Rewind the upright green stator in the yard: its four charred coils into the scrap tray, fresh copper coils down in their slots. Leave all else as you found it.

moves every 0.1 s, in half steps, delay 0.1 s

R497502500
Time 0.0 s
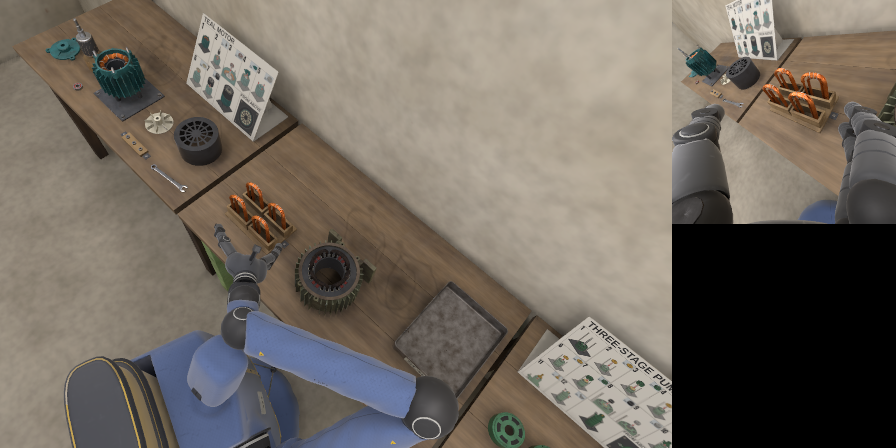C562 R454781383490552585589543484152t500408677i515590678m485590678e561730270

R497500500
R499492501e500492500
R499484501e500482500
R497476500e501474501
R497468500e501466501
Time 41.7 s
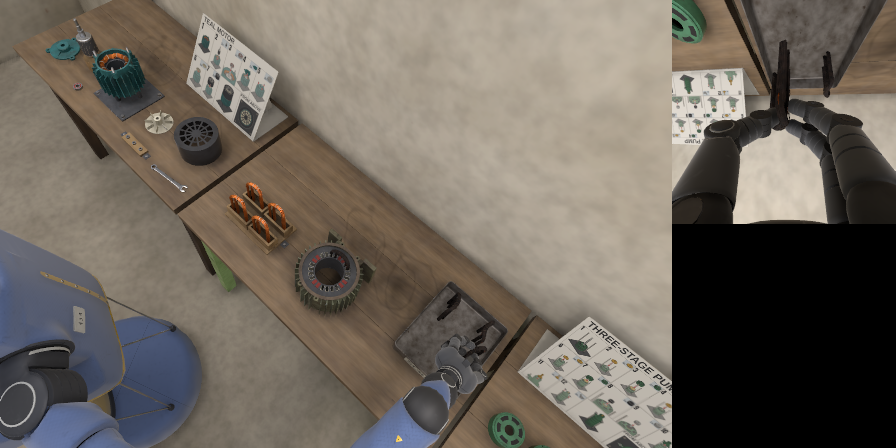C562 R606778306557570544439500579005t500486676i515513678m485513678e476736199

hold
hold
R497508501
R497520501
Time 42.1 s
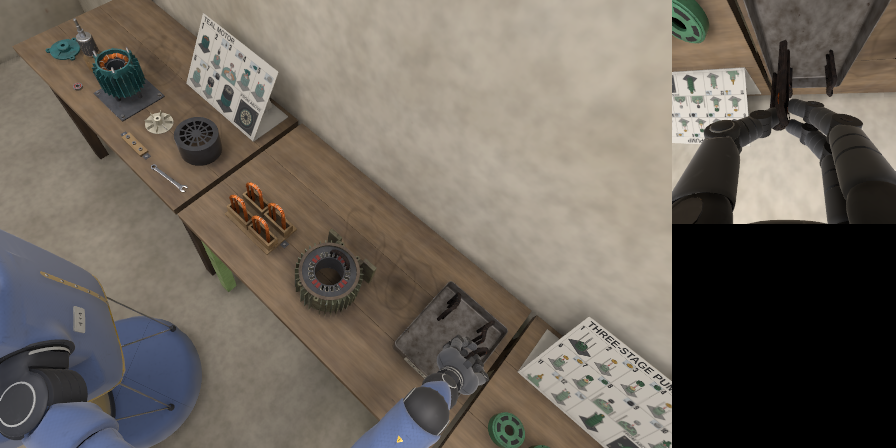C562 R606778305558569543440500580005t500486676i515513678m485513678e476737199

R497540501
R496556501
R496576501
R496590501503500499500e498534489
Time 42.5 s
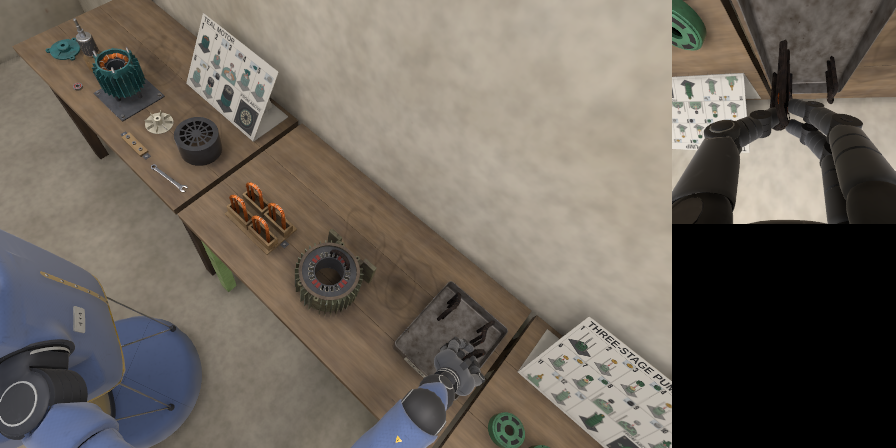C562 R606787306558569543440500580005t500486676i515513678m485513678e476741197

R497590501e496530488
R496578499
R496560501
R497544501
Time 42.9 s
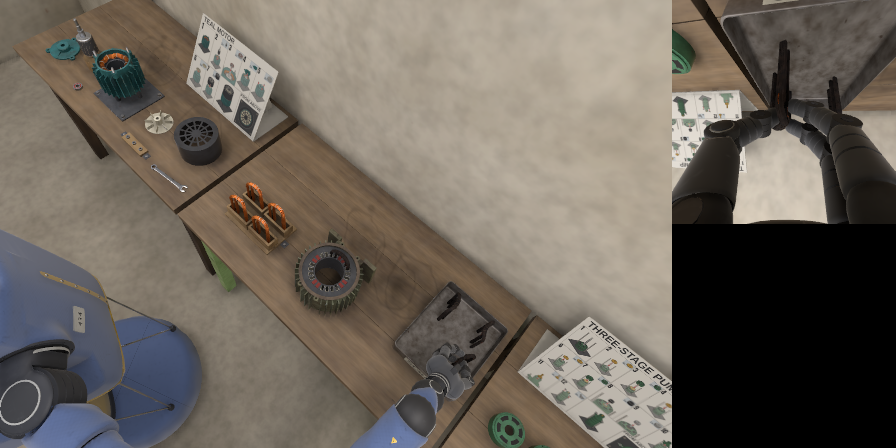C562 R606805306558569544440499580005t500486676i515513678m485513678e475747196

R497526501
R497516501500500500500t500514493i500489495m500488495
Rt500505498i500496498m500496498
R497502501t500499500i500501500m500501500
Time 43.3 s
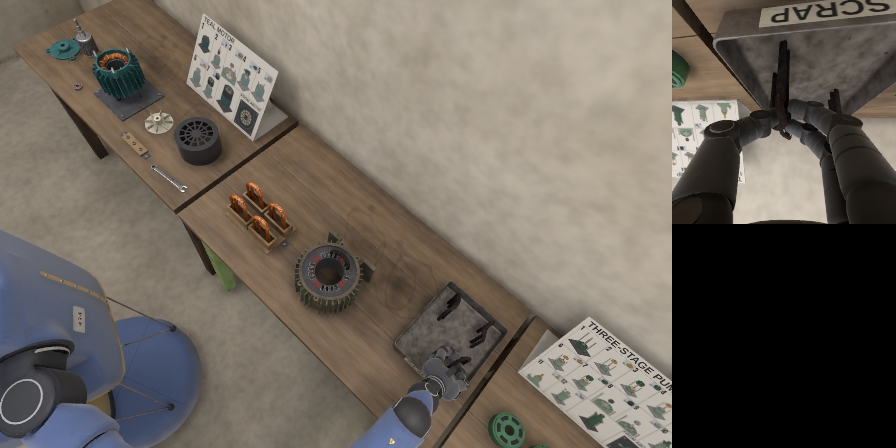C562 R606811306558569544440499580006t500485676i515514678m485513678e475749196

Rt500498500i500502500m500502500
Rt500497500i500503500m500503500
Rt500496500i500504500m500504500
Rt500492500i500508500m500508500
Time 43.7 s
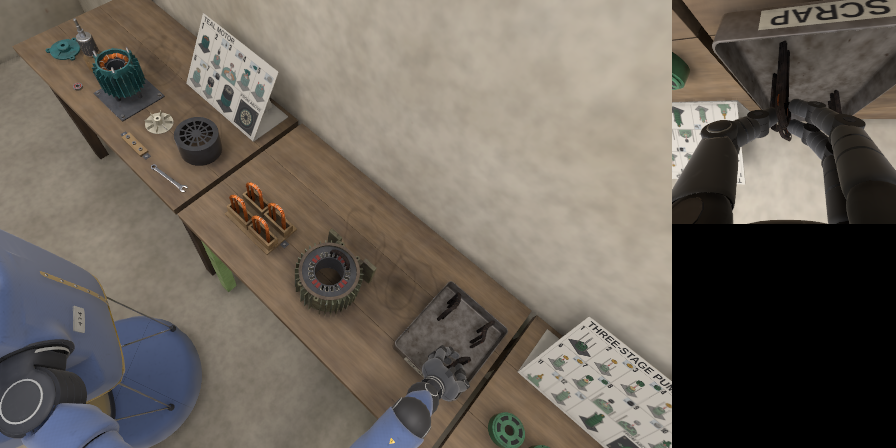C562 R606811306558569544440499580012t500482676i515517678m485516678e475749196

hold
Rt500496500
hold
hold
hold
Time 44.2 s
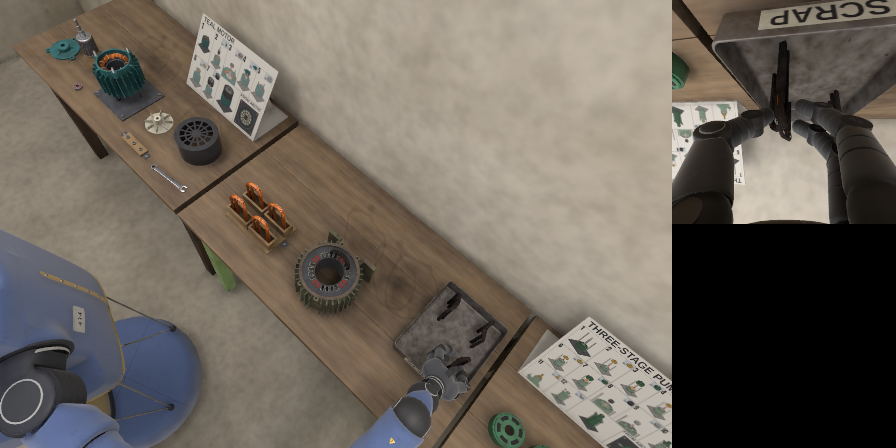C562 R606811306558569544440499580025t500475677i515523678m485523678e475749196

R498486499
R497470501
R496444501
R492428505500498500500t500503500i500497500m500497500
R481422517498490499500t500503499i500498499m500497499e502470507
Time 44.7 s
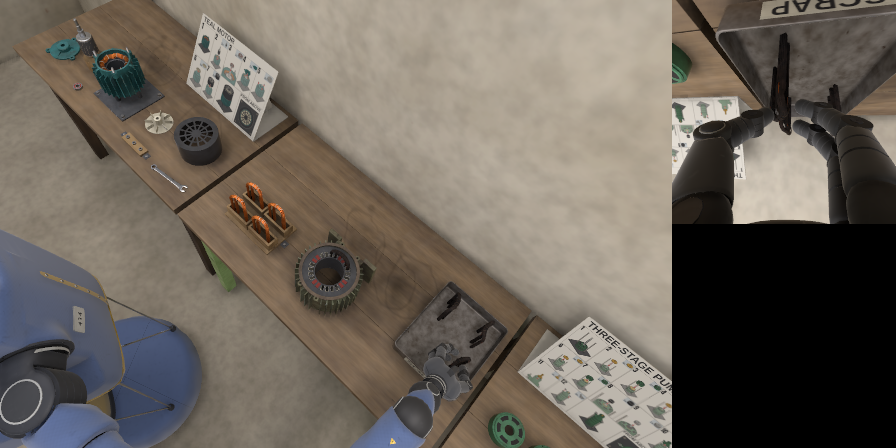C562 R606803306558569544440499580025t500475677i515523678m485523678e475746196

R465428532498480499500t500502500i500498500m500498500e502470507
R449448547497470501500t500503499i500498500m500497499e497476501
R436466558499464502500t500500501i500499501m500500501
R432480564499460502500t500502500i500499500m500498500
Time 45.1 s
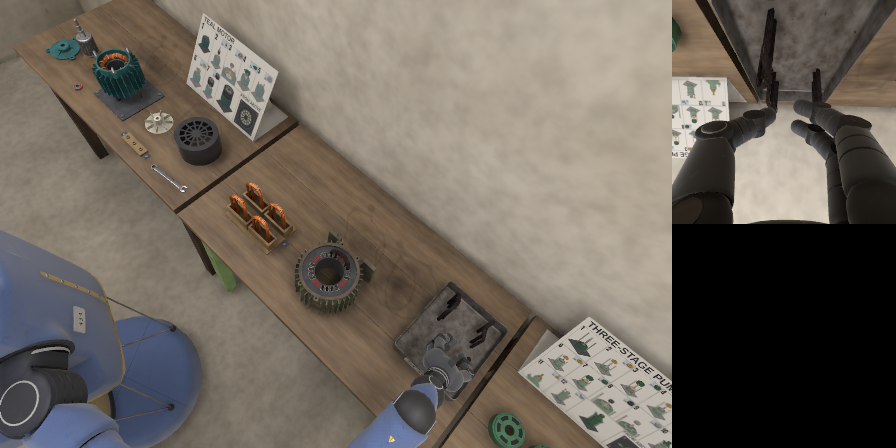C562 R598791313550569552428500570019t500479676i515521678m485520678e475741196

R429486566500460500500t500499500m500501500
R430488564500460500500t500499500
R430488564500460500500m500501500
R432488564497458501500e513484524
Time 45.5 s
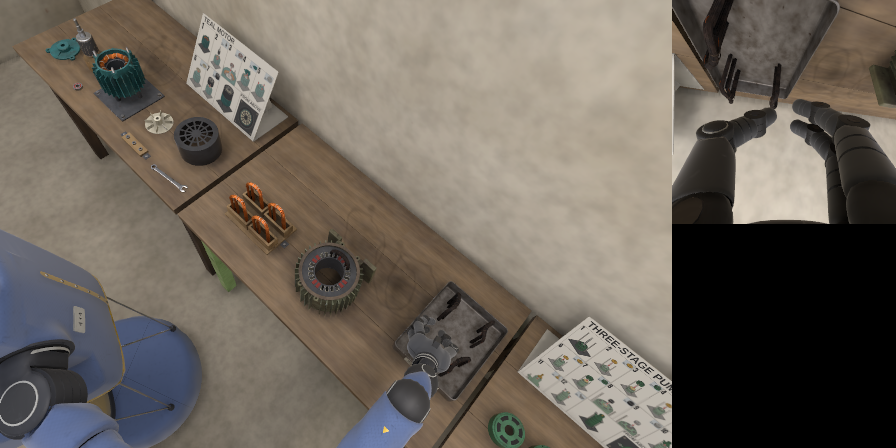C562 R583788327534570563412501547019t500478676i515520678m485520678e476740198

R432490564497458501500
R431488566499458502500
R430490564499460502500
R431488566500460500500
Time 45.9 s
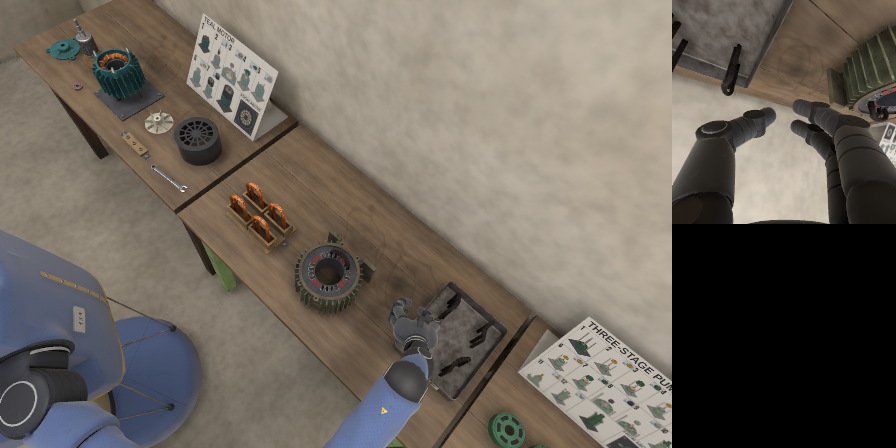C562 R569785340515570569402501520020t500478676i515520678m485520678e479737204

R430488568500460500500e521480546
R431488566497460501500e523476553
R431488566497458501500e524470562
R430490568497458501500
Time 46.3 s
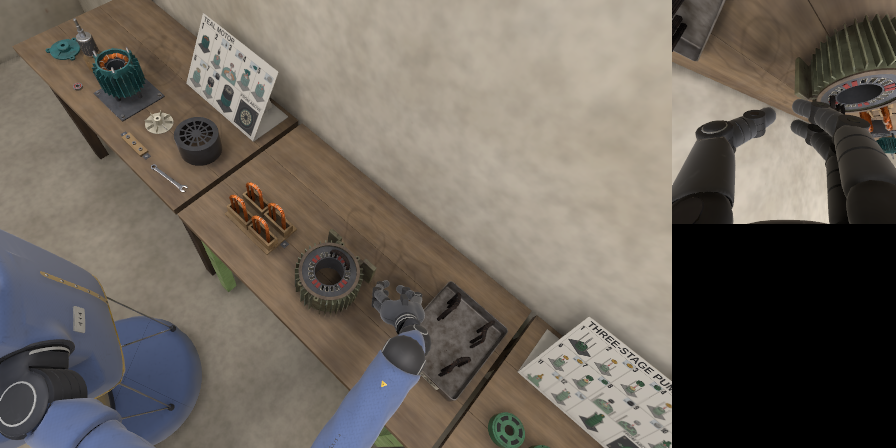C562 R555783354495571570400501492020t500478676i515520678m485520678e484732214

R433488567499460502500
R431488566500460500500
R431492566498460499500
R430498568497460501500
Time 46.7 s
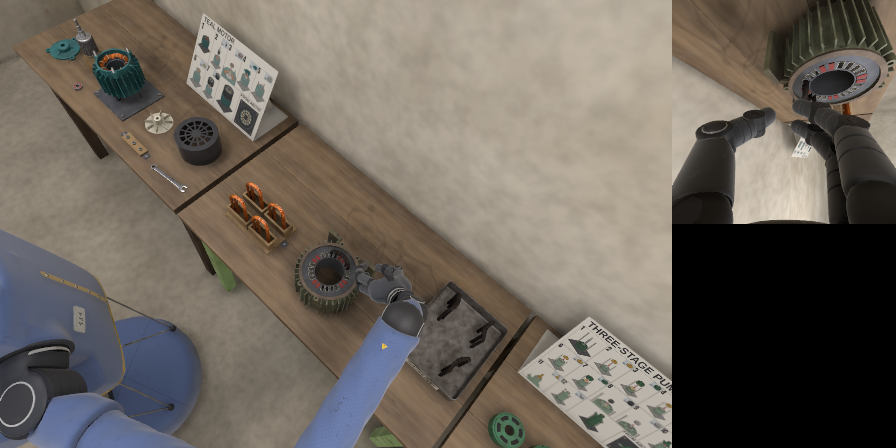C562 R540781367475571565407501464020t500478676i515520678m485520678e488727228

R433508567497462501500
R447526553499470502500
R461538537500478500500e511496546
R479542516
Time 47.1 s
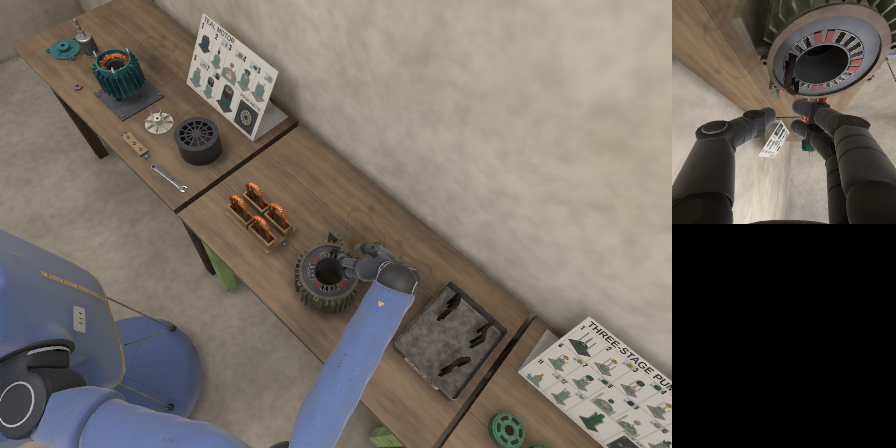C562 R528784379460572557418500443020t500478676i515520678m485520678e491724242

R489532507500496500500
R497518501
R497506501
R497500501
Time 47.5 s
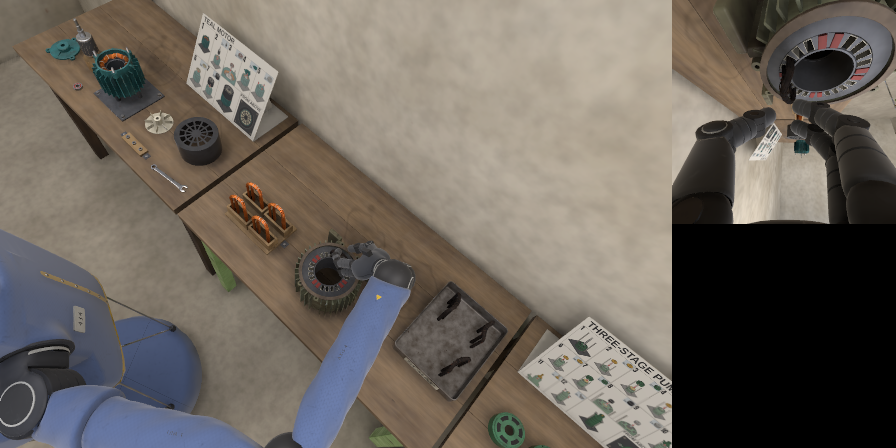C562 R526789380458572555420500440020t500478676i515520678m485520678e492726243

hold
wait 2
R497506501
R500516500
R500528500
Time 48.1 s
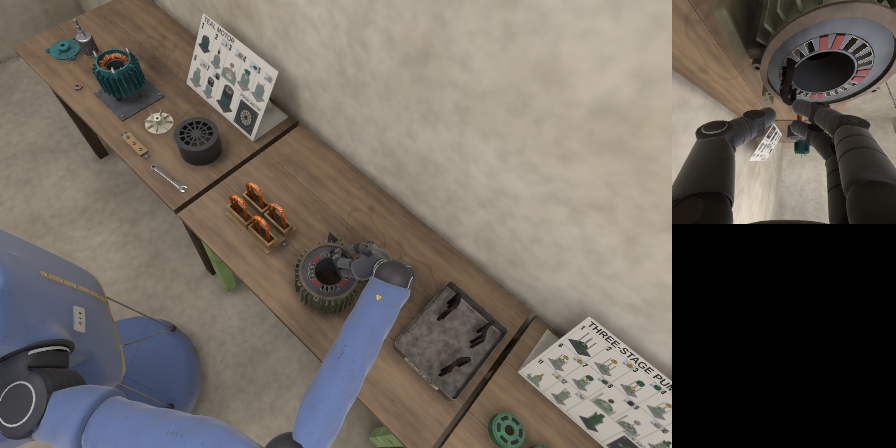C562 R526791380458572555420500440020t500478676i515520678m485520678e492726243

R502536501
R499538502
R497538501
R498530499
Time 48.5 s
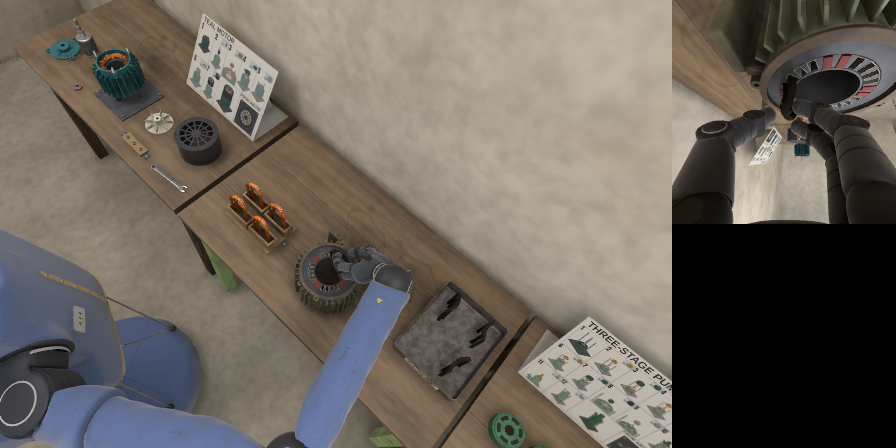C562 R527798380458572555420500440020t500478676i515520678m485520678e493730243

R498522499
hold
R497504501
R497500501
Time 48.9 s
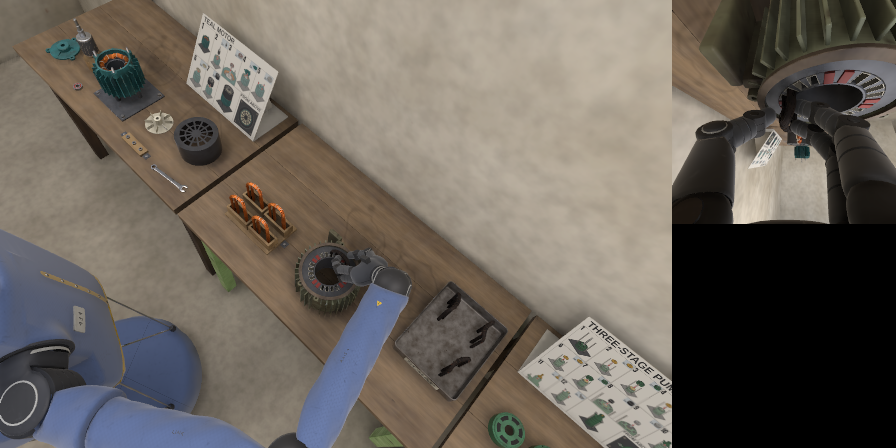C562 R527801380458572555420500440020t500478676i515520678m485520678e493732243

Rt500505500i500496500m500495500
hold
Rt500505500i500496500m500495500
Rt500505500i500496500m500495500
Rt500499500i500496500m500499500
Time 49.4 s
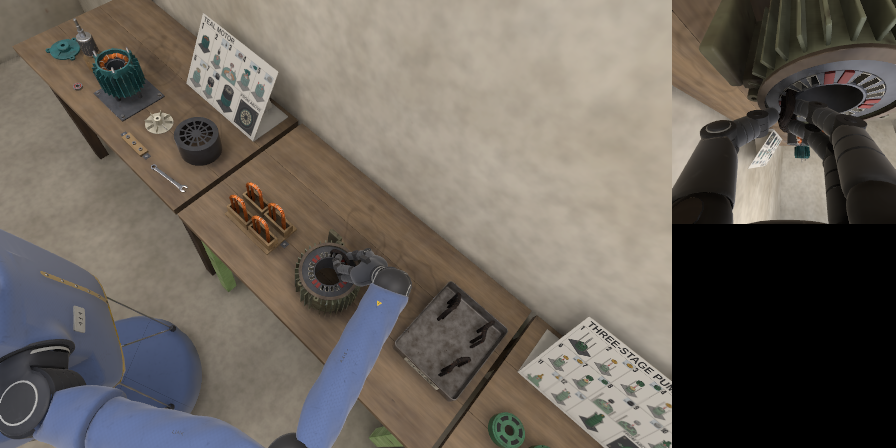C562 R527801380458572555420500440011t500483677i515516678m485516678e493732243

Rt500504498i500498499m500497498
Rt500511495i500493497m500491496
Rt500519492i500488495m500486495
Rt500520491i500486494m500485494
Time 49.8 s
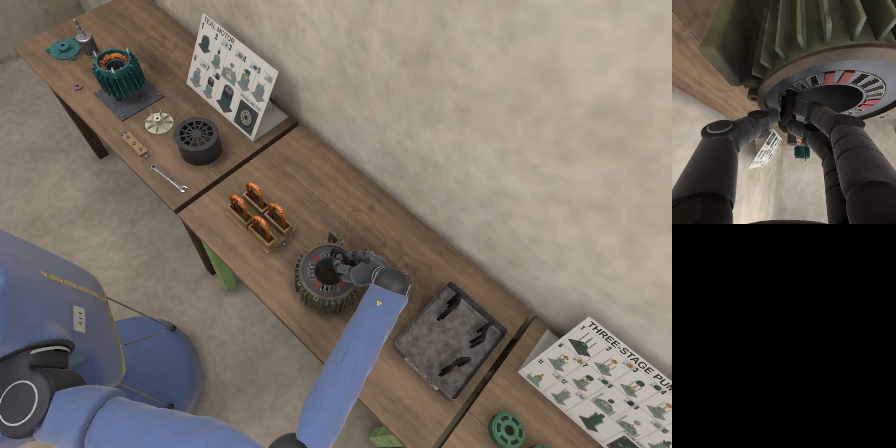C562 R527802380458572555420500440008t500484676i515515678m485515678e493732243

Ri500485494
Rm500484494
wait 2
R497488501
R497474501
R497452501
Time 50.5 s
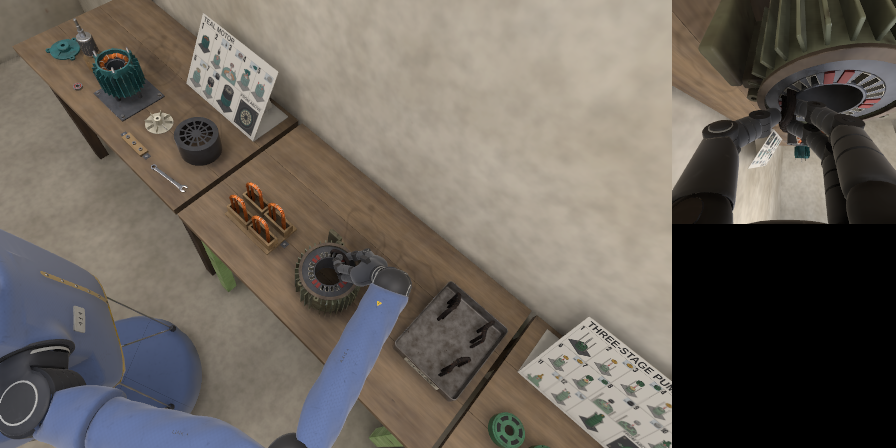C562 R527800380458572555420500440007t500485676i515515678m485515678e493731243

R497436501
R497422501
R496418501
R499418497
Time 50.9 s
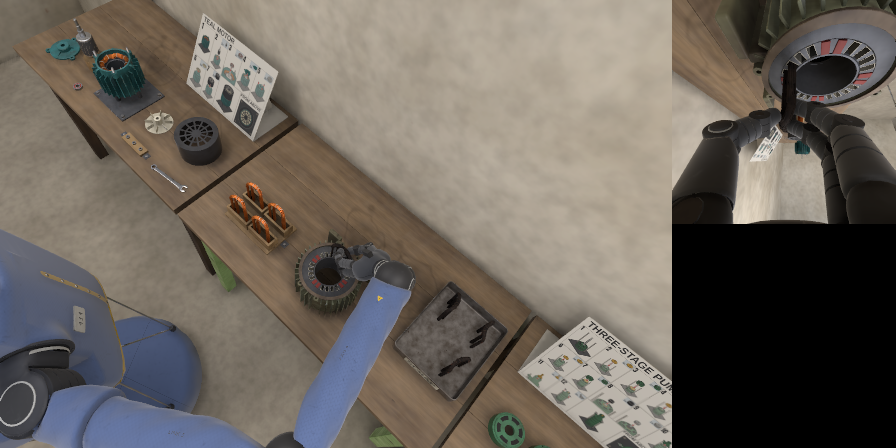C562 R527787380458572556420500440007t500485676i515515678m485515678e491724244

R505420493499504497500e489454502
R518434479500510500500e487468483
R535452462500518500500
R557476442500528500500
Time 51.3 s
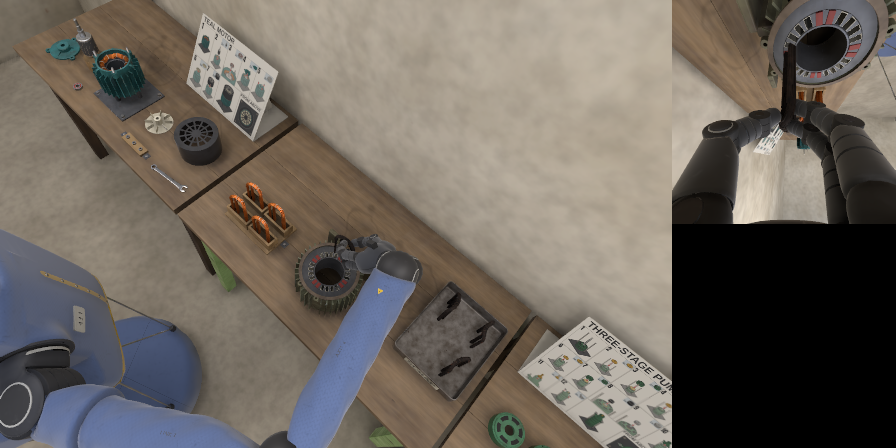C562 R530772377461572558417500444007t500485676i515515678m485515678e489717240

R568490431500534500500
R574502425500538500500
R574508425500538500500
R572510426501536498500
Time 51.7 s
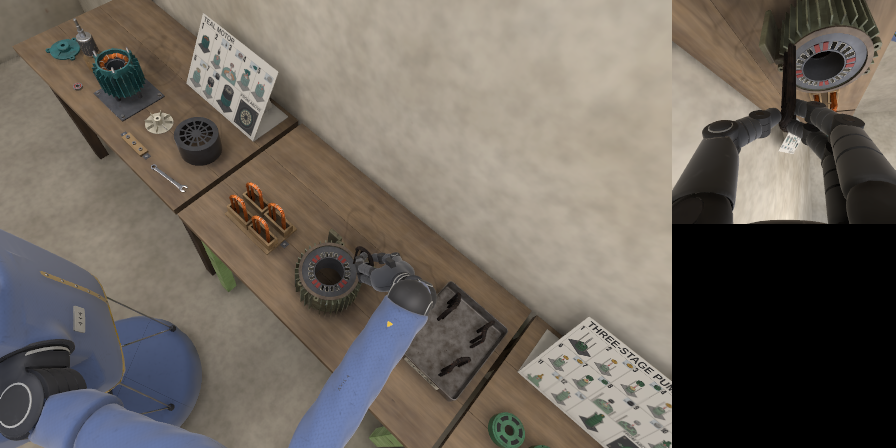C562 R545770363476572565406500466007t500485676i515515678m485515678e486723226

R574512425501538498500e481524436
R574510427501538498500e481522442
R574510427500538500500e483522449
R574512425500538500500e483522453
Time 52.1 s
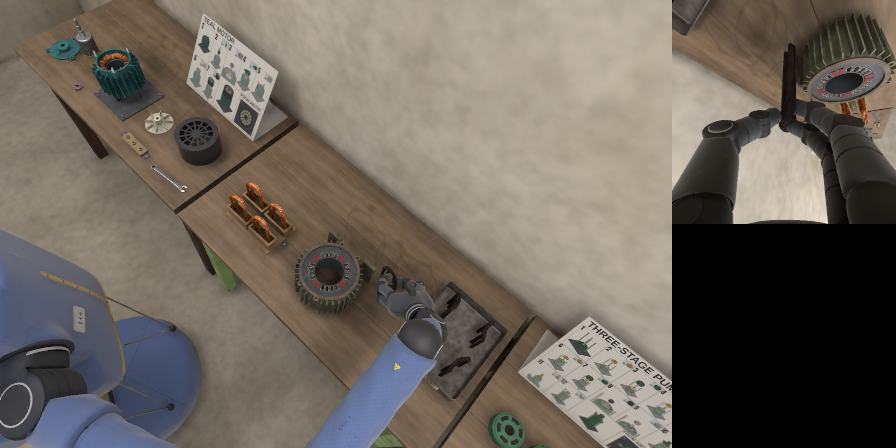C562 R561773348494572569400500491007t500485676i515515678m485515678e483727215

R574510427501538498500e484520458
R574510427501538498500e486522463
R573510429501538498500e486516467
R563508438501532498500
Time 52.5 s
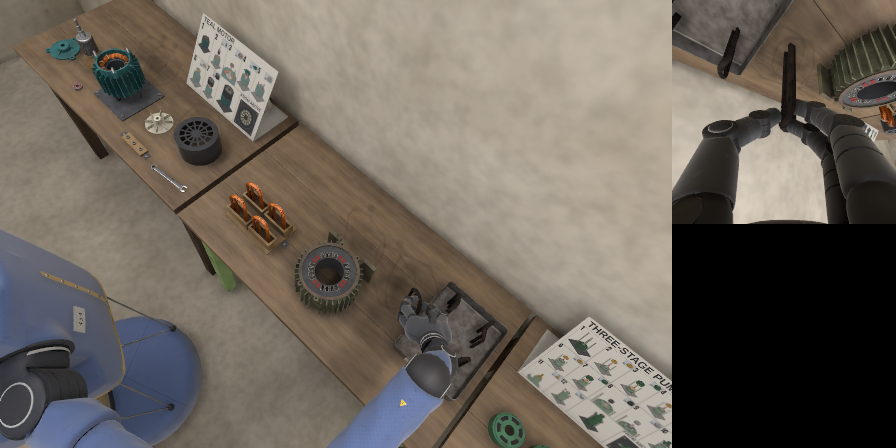C562 R578775332513572568402500518007t500485676i515515678m485515678e479731207

R551506448501526498500
R536504464501520498500
R520502480498514499500
R508500490
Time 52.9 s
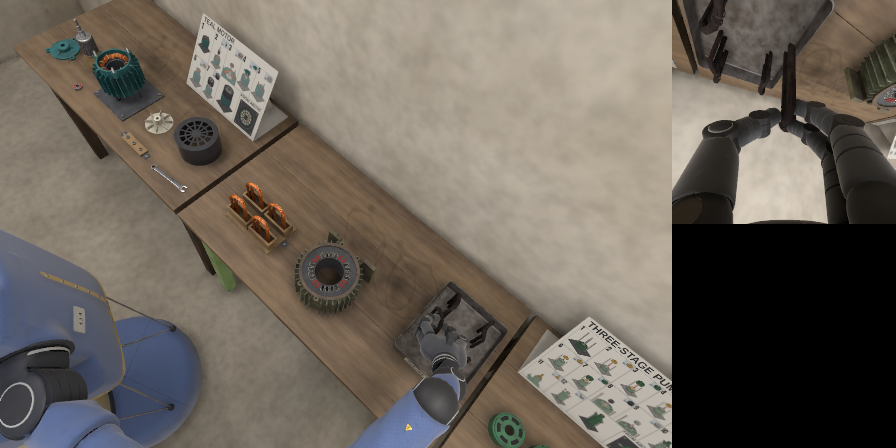C562 R589777322524571566406500535007t500485676i515515678m485515678e478732204

hold
hold
R497498501501500498500
hold
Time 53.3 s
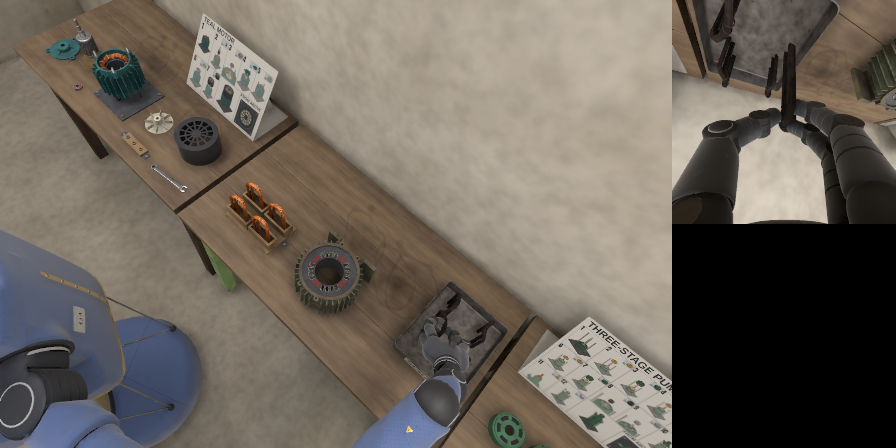C562 R590777322525572565407500536007t500485676i515515678m485515678e478732204

hold
R497506501
R497520501t500517492m500484493
R497540501502500501500
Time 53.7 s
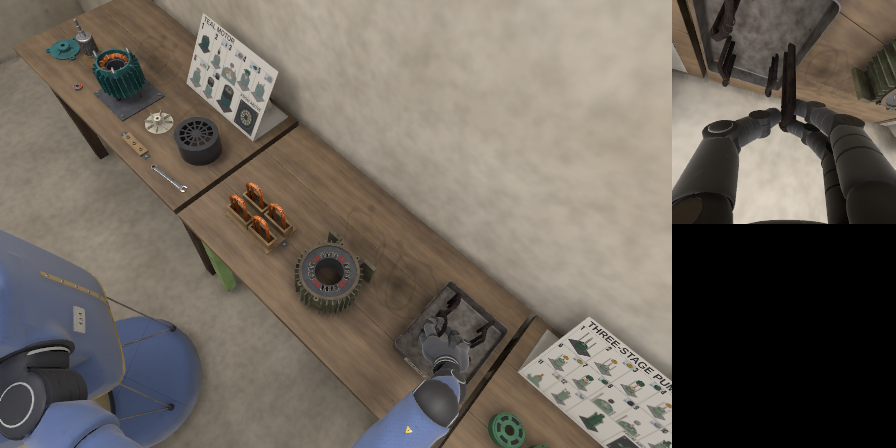C562 R590778322526572565407501536007t500485676i515515678m485515678e478733204

R496560501504500501500
R496580501504500499500
R497590501e498542487
R497590501e499534491
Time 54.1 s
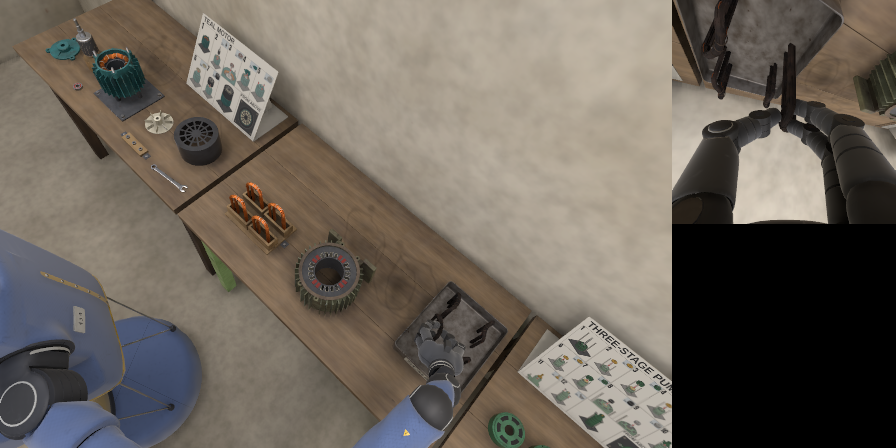C562 R589792322525571566407500536007t500485676i515515678m485515678e478741201

R498578499
R496564499
R497542501
R497526501
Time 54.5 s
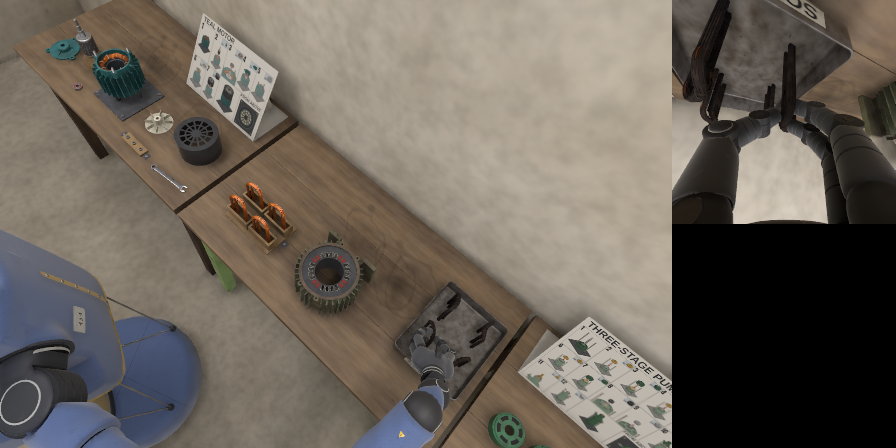C562 R590808322526570566407500536007t500485676i515515678m485515678e478746200

R497518501t500513494i500489495m500488495
Rt500505499i500496499m500496499
Rt500499500i500501500m500501500
Rt500498500i500502500m500502500
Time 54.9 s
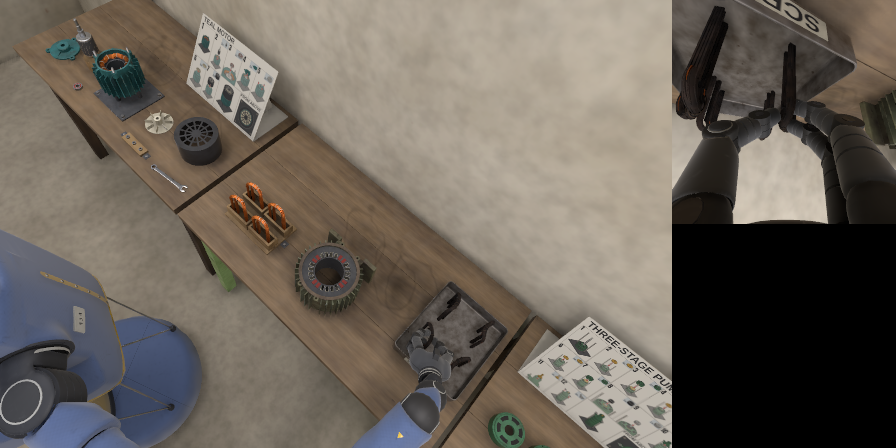C562 R590811322526570566407500536010t500483677i515515678m485515678e478747200

R497502501t500497500i500503500m500503500
Rt500496500i500504500m500504500
Rt500493500i500506500m500506500
Rt500495500m500505500
